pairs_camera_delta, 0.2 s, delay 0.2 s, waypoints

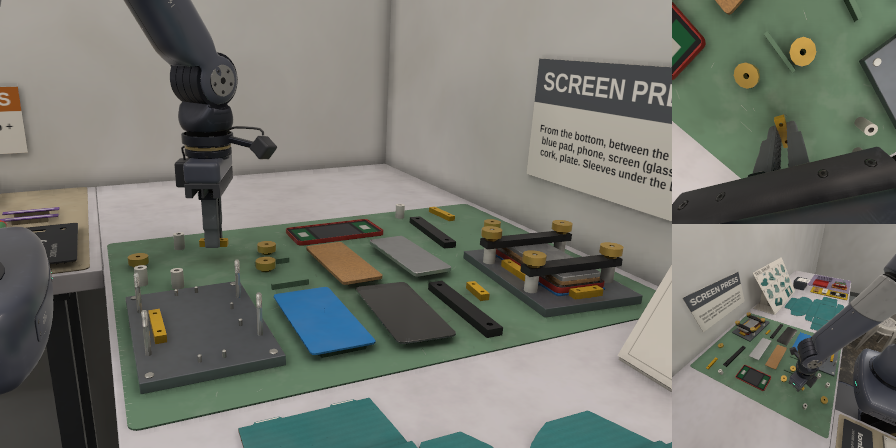R -177 19 864, -1 95 31, 1 31 -95, 11. Base. Camera 320, 1 -95 -31

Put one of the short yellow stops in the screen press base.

position x=+0 y=+12 z=-101 rotation rx=+0.1 ry=-12.7 rz=-4.3 grip=-3 | base forward=+0 left=+0 turn_left=+0.0
